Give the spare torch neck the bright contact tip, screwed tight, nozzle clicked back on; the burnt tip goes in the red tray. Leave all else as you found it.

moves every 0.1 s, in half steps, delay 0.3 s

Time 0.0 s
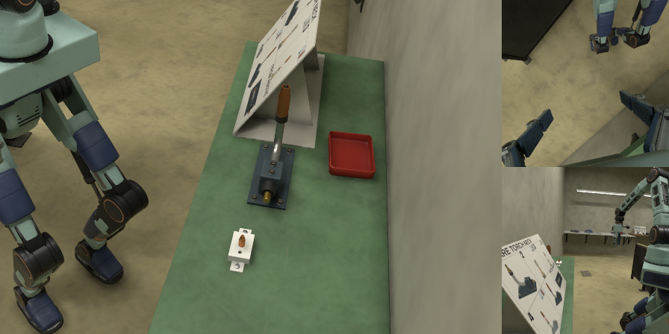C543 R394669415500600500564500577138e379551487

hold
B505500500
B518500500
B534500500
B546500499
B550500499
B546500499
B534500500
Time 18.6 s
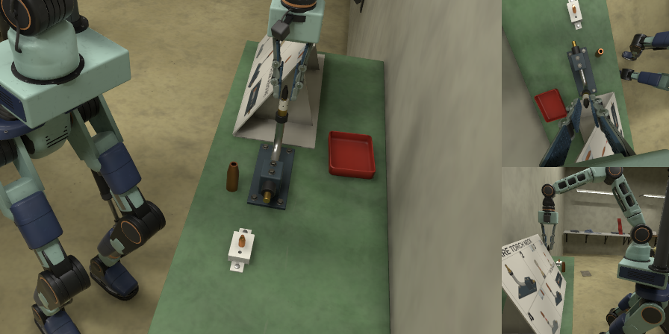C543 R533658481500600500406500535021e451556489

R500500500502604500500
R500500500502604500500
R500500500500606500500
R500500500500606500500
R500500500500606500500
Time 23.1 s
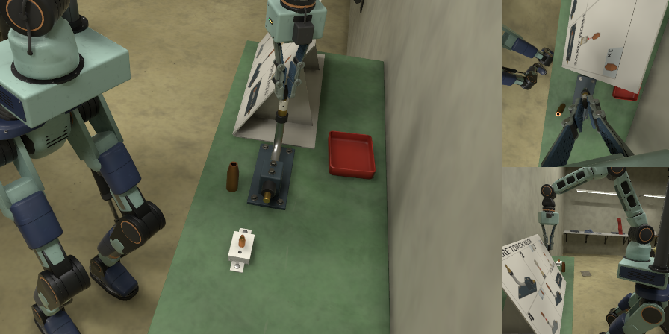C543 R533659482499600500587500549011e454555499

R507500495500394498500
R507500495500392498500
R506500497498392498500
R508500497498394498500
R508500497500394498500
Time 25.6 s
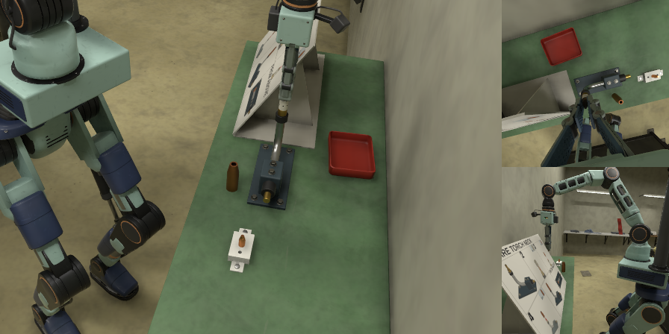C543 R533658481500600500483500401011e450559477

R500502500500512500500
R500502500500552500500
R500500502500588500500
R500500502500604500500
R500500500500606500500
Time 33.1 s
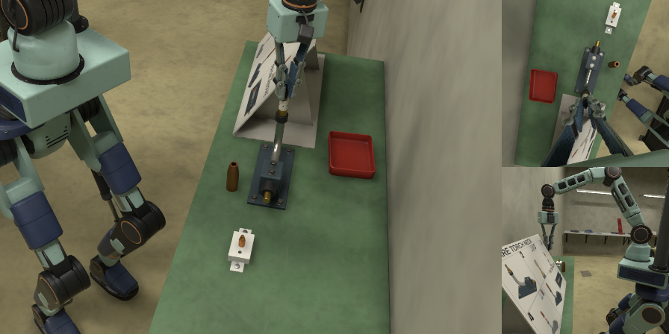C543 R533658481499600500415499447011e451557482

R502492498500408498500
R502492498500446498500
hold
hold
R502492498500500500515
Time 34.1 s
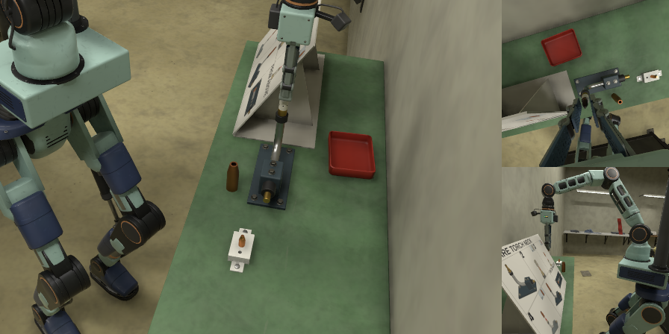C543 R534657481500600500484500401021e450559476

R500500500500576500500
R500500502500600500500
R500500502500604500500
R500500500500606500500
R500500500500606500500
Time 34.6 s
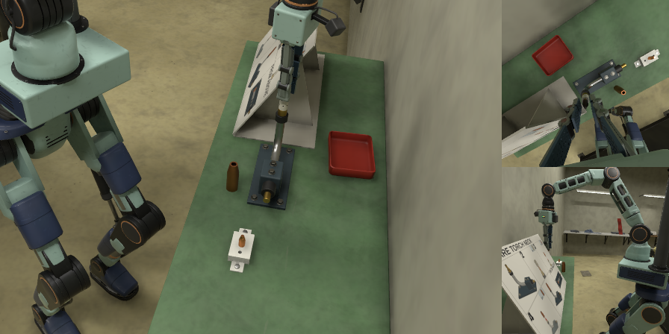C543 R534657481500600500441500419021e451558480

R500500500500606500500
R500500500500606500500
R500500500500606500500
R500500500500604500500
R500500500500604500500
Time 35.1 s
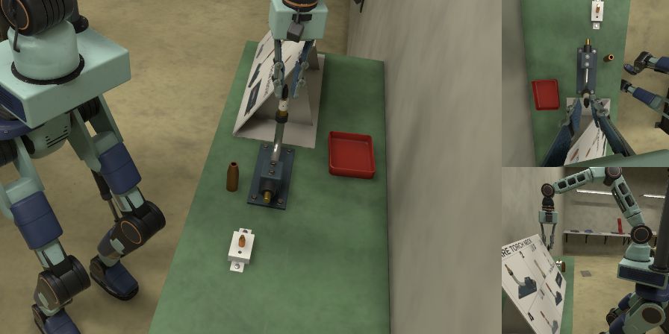C543 R534657481500600500400500506021e451557486

R500500500500606500500
R500500500500606500500
R500502500500606500500
R500500500500606500500
R500500500500606500500
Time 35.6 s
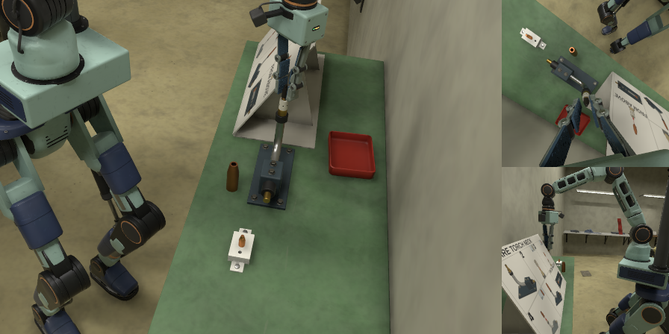C543 R534657481500600500451500587021e452556491

R500500500500606500500
R500500500502606500500
R500500500500606500500
R500500500500606500500e503498526
R500500500500604500500
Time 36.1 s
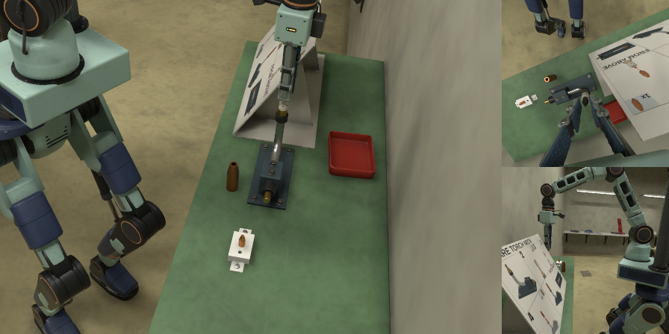C543 R533658481500600500547500588021e453555496

R500500500500604500500
R498502498500606500500
R500502500500608500500
R500502500500606500500
R500500500500604500500
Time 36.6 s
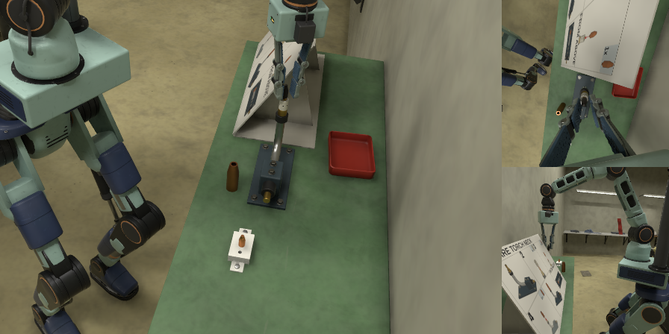C543 R533658481500600500600500509021e454555502

R498500500500604500500
R500500500500606500500
R500502500500606500500
R500502500500604500500
R500500500500604500500
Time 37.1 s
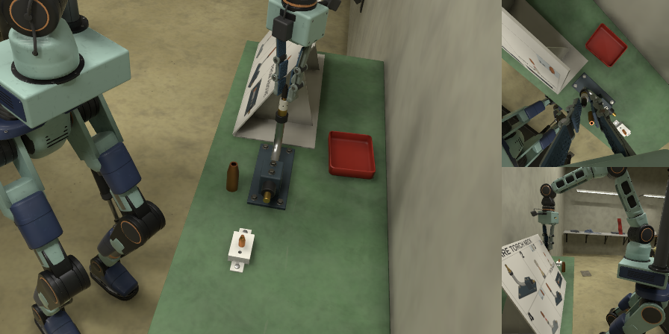C543 R533658481500600500561500421021e455556507

R500500500500604500500
R500500500500574500500
R498502502500532500500
hold
R500500500
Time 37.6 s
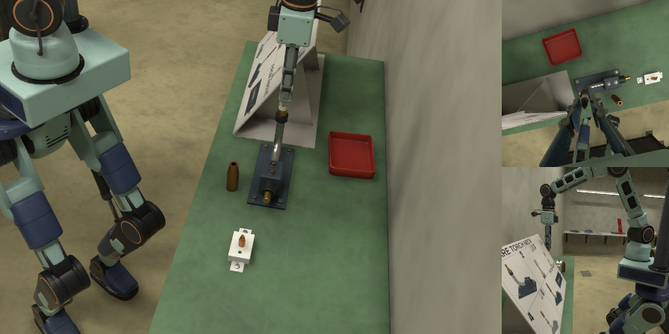C543 R533658481500600500473500404021e457557512

R502500500500498500479
R500500500
hold
hold
hold
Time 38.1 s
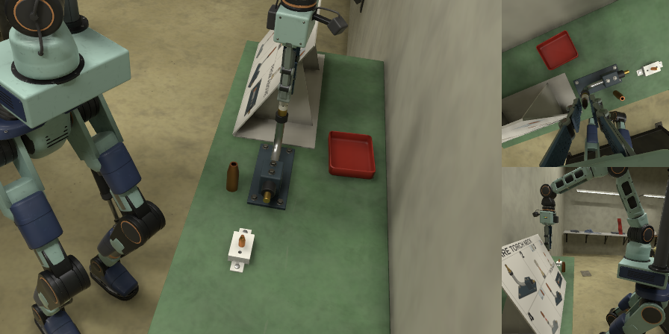C543 R533658481500600500473500404013e457557512

hold
hold
R498498498500468500500
R498498498500426500500
R498498498500402500500
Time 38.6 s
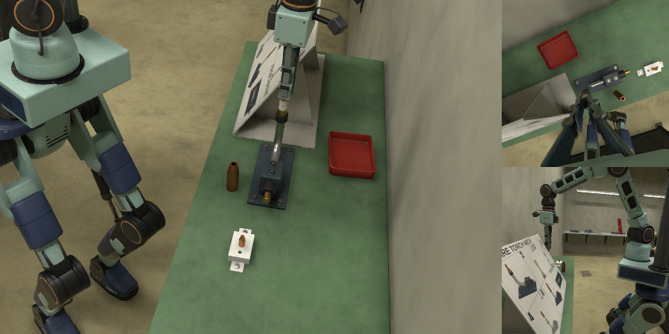C543 R533658481500600500473500404011e457557512

R498498496500394500500
R498498496498392500500
R498498496498392500500
R501498494500392500500
R501498494500392500500
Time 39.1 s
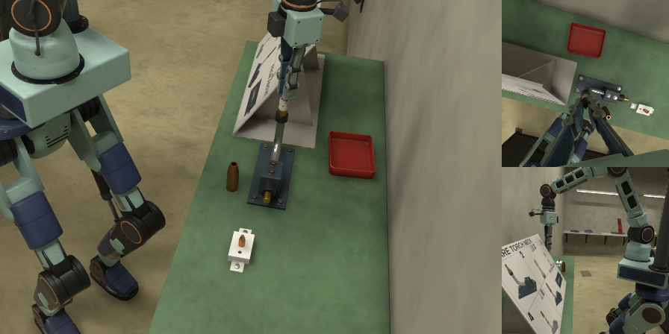C543 R533658482500600500555500416011e455556507

R501498494498394498500
R501498494498394498500
R503498492498392500500
R503498492498394500500
R505498492498392498500
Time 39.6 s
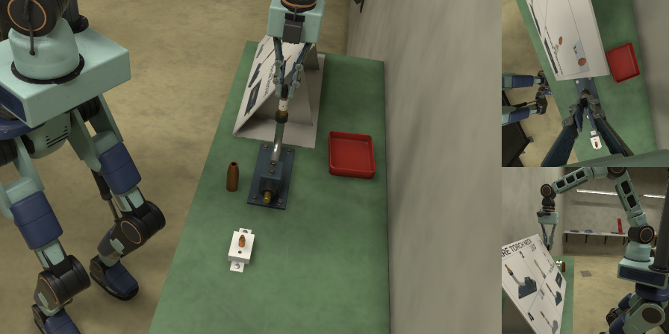C543 R533658482500600500600500501011e454555502

R505498494498394498500
R507498495498392498500
R507498495500392498500
R507498495500392498500
R506498497498392498500
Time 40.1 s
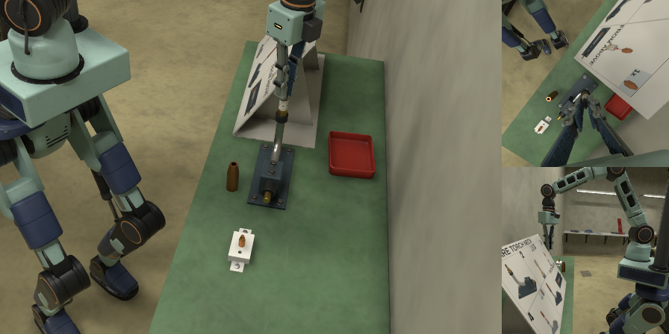C543 R533658482499600500553501585011e453555497

R508498497498394498500
R508498497500394498500
R508498499500392496500
R508498499500392496500
R508498499500394498500
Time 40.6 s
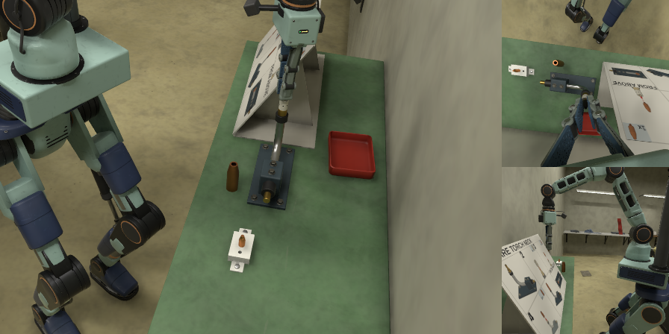C543 R533658481499600500458499591011e452556492

R508498501500392498500
R506498501500392498500
R506496501500394498500
R506496501500394498500
R504496502500392498500
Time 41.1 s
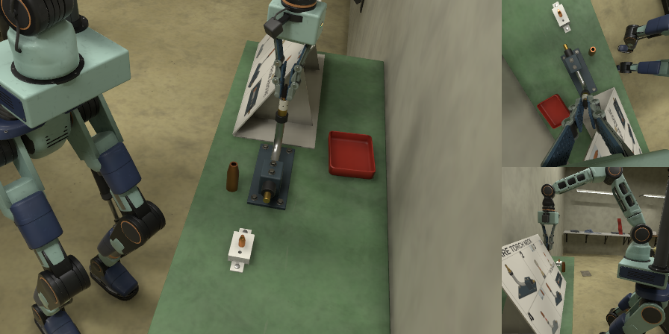C543 R533658481499600500401499513011e451556486

R504494502500392498500
R504494502500392500500e498504484
R502492500500394500500
R502492500500396500500
R500494500500426500500
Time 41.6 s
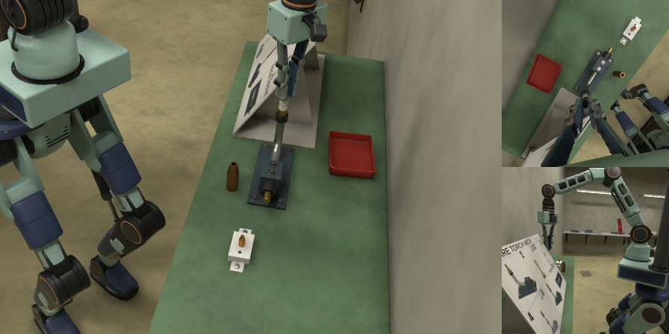C543 R533658481499600500436499424011e451558481

R500502500502470500500
hold
R500500500500500500500
hold
R500488500
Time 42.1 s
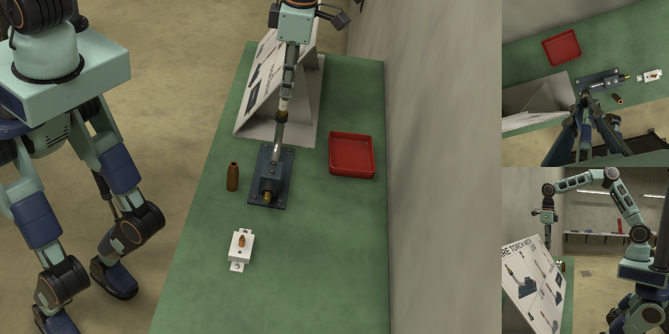C543 R534657481500600500483500401011e450559477

R502472500
R525466493500502500500
R558470484500506500500
R587490479500518500500
R597512480500528500500
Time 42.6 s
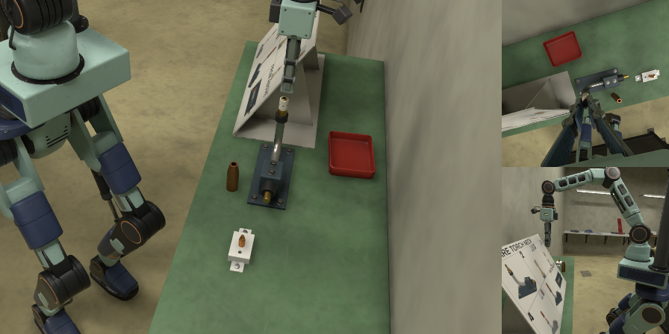C543 R536652481500600500483500402011e451559477

R594536486500536500500
R585558493500542498500
R570580501498546498500
R555592508498546498500
R543594513498540498500
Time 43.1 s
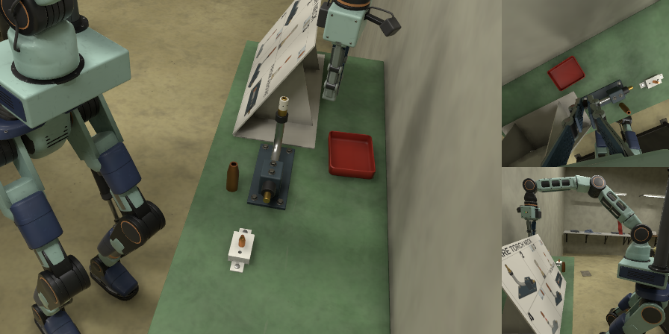C543 R559657476499600501457500410011e473577477

R535590514498534498500
R527578513498526498500
R523564510500516498500
R516544506500508498500
R510528505
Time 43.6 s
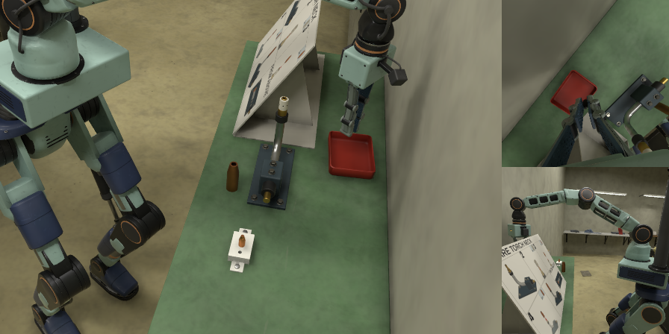C543 R571681479499600500429499430011e485593481

R506514503
hold
R500500500
hold
hold
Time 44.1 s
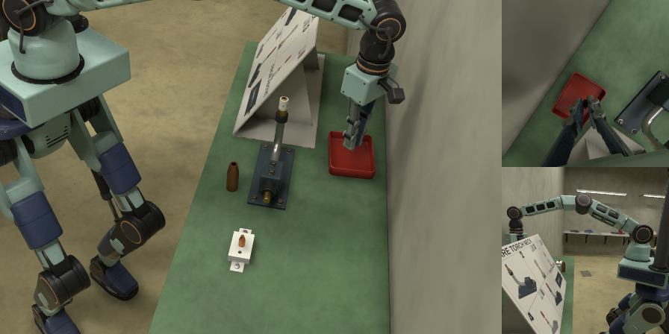C543 R573688480500600500426500432011e487598481

hold
R500514500
R500530500
R500544500
R500544500
R500534500
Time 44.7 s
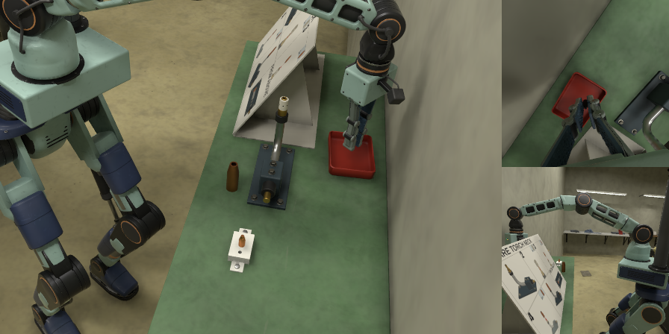C543 R573690480500600500426500432011e488599481

R500522500
hold
hold
R500500498
hold
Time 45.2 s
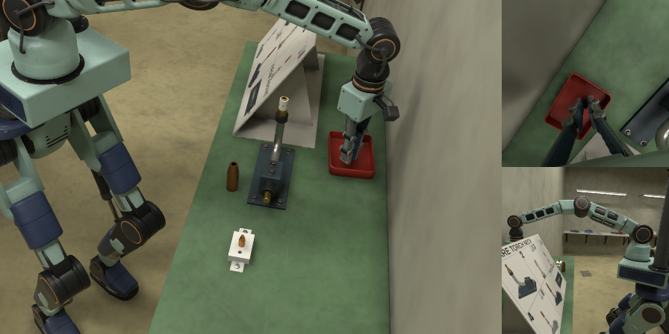C543 R573699481500600500426500432011e489602481

R500500500500500500517
hold
hold
hold
R500498500
R500484500
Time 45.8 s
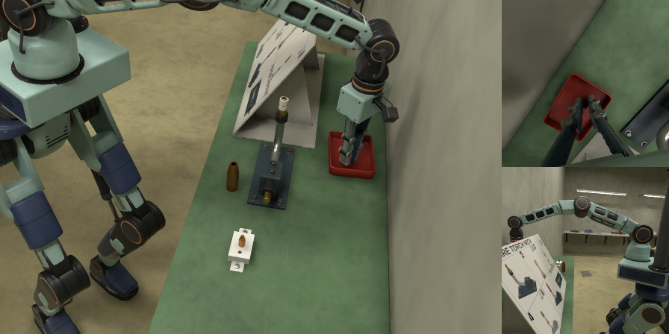C543 R573699480500600500426500432024e489602481

R500464498
R498436498
R495416493
R475420473
R453444449500498500500
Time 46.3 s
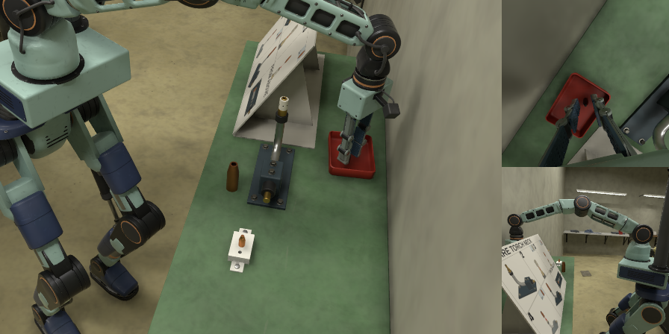C543 R573693480500600500426500432029e488599481

R439472429500496500500
R432492421502494502500
R430504418502494502500
R430504418500494502500
R430504420500494500500
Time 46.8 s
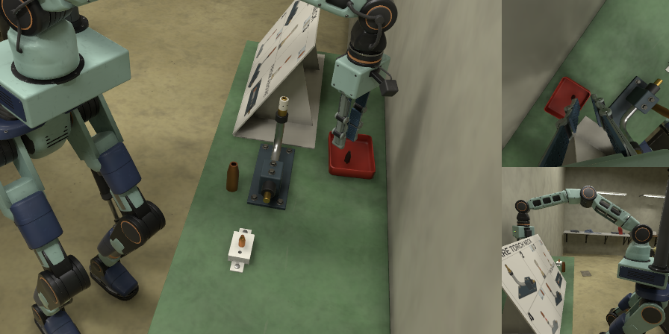C543 R562678468501600500428500431029e476584472

R430504420500494500500
R430504418500494502500
R430504418500494502500
R430504420500494502500
R432504421
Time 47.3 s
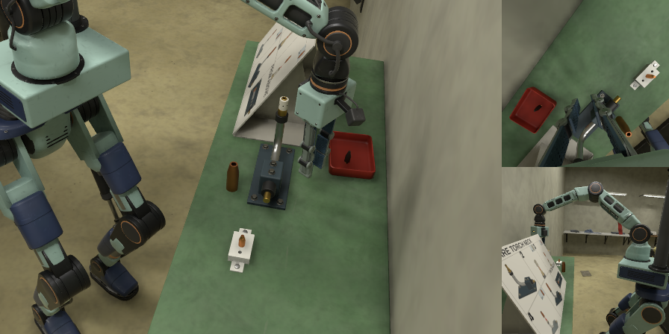C543 R543679446501600500432501427029e461576461

R436512423
R441522432
R451526445
R464524460
R479518474
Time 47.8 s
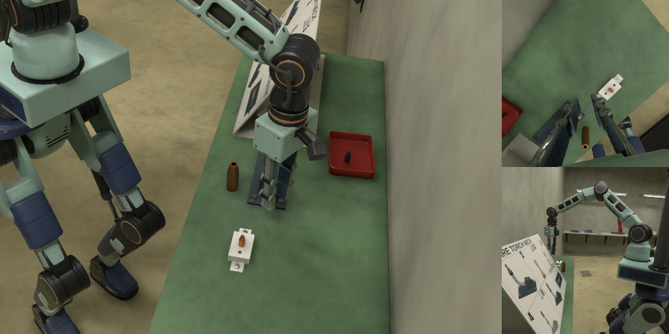C543 R525682425500600500434500425029e450574453

R488512483
R495506493
R498502498
hold
hold
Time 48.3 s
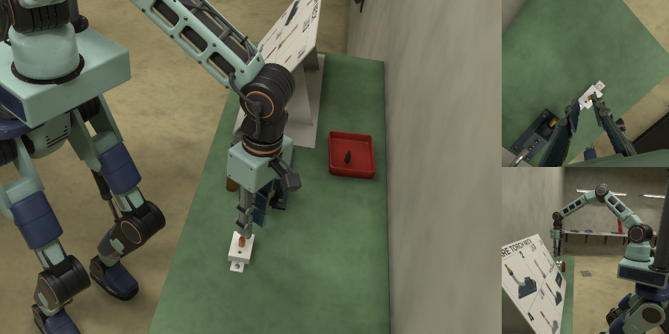C543 R518687416500600500434500425029e447575449

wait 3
R496512500
R492528501
R488540501
R488542501
R490532499
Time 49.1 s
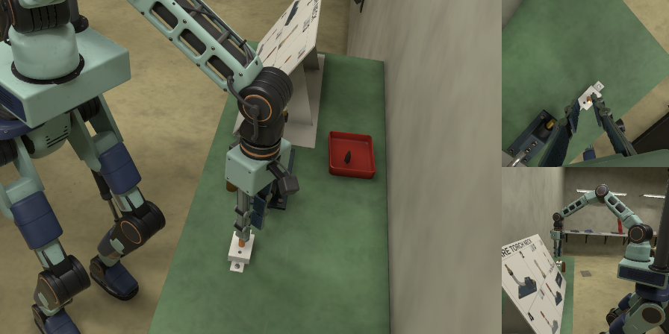C543 R517690416500600500434500425029e448576449

R492520499
R496508500
hold
hold
R500500500
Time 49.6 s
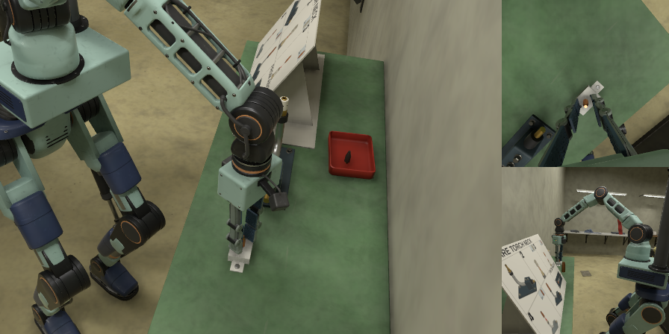C543 R514697416500600500434500425029e448578447

hold
hold
R500500500500500500472
hold
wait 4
R500494500
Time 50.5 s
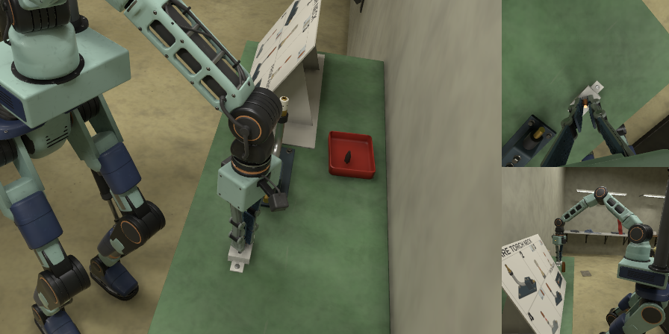C543 R514697416500600500434500425012e448578447

R500480500
R502454504500498500500
R503428510500496500500
R507414525500490500500
R513412546500482500500
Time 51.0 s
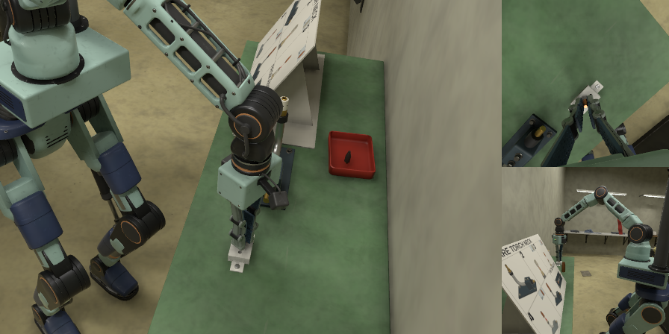C543 R514694416500600500434500424011e447576448

R519422564500476500500
R524434581500472502500
R525444589502468502500
R527448591502468500500
R527448591502468500500e497484526
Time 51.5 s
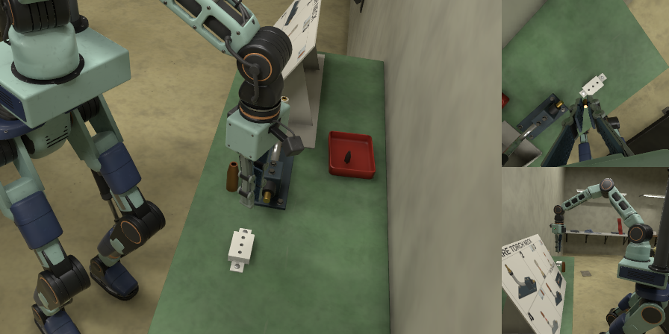C543 R518672428500600499447500415011e443565458

R527448591500470500500e500488522
R527450589500474500500
R527452591502478500500
R528462593502484500500
R527474591
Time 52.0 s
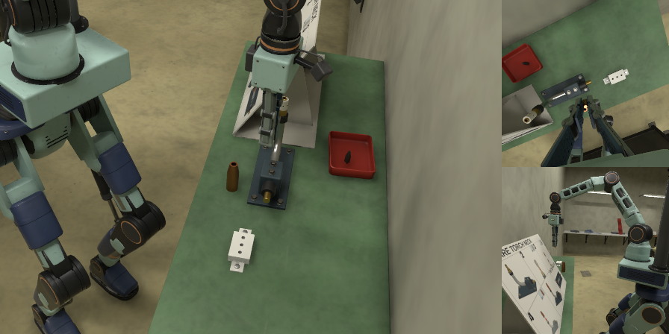C543 R525657452500600499473499404011e442560467

R524488583
R519500566
R514510544
R509512525
R505510511
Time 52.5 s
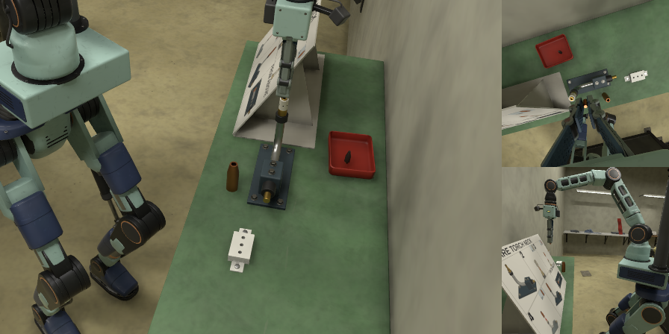C543 R532650476500600499483499402011e447558474

hold
hold
hold
hold
R500502500
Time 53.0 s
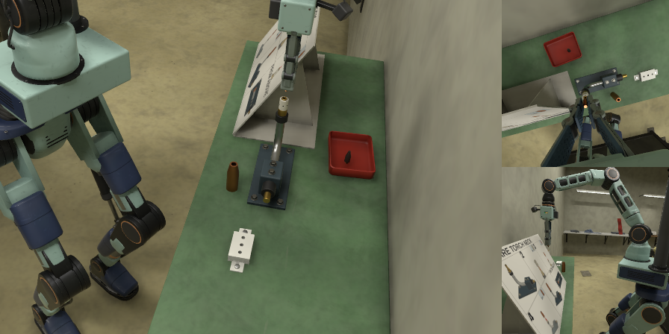C543 R534652481500600500482500402011e449559474

hold
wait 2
R498508500
R498516502
R500518500
R500514500500498500500
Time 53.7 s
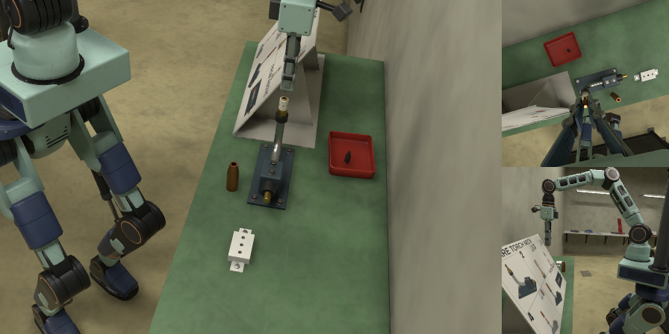C543 R534653481500600500482500402011e449559474

R500510500
R500508500
R500508500
R500506500
R500508500
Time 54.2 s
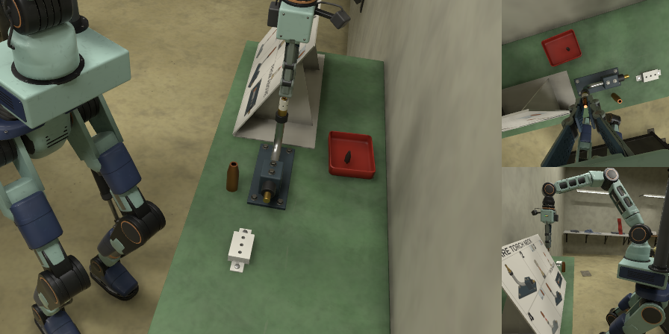C543 R533656481500600500483500401011e450560473

R500506498
hold
hold
R500506498500544500500
R500506498500590500500
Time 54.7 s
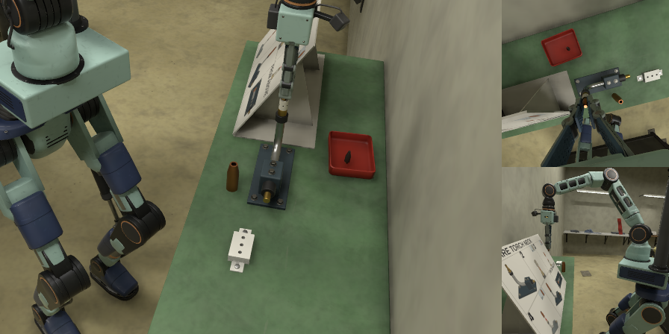C543 R533657481500600500483500401011e450560473

R500506498500606500500
R500506498500608500500
R500506500500608500500
R502506500500606500500
R502504500500606500500
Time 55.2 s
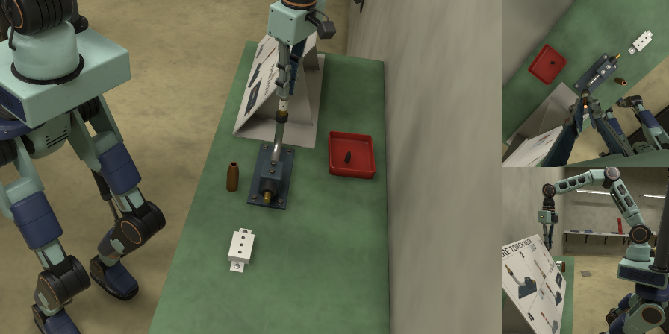C543 R533657481500600500422500437011e450558479

R502504500500608500500
R502504500502608500500
R504504500502606500500
R504504500500606500500
R504504500500608498500
